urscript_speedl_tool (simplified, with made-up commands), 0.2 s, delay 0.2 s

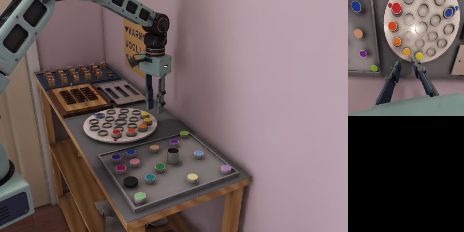R -53 489 1078, 0 100 0, -73 0 68, 36. Camera 568, 1 44 90, 100 -3 0

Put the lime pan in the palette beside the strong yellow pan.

speedl(in_tool([-0.025, -0.213, 0.023, -0.01, 0.00, 0.43]), a=5)
rq_move(188)
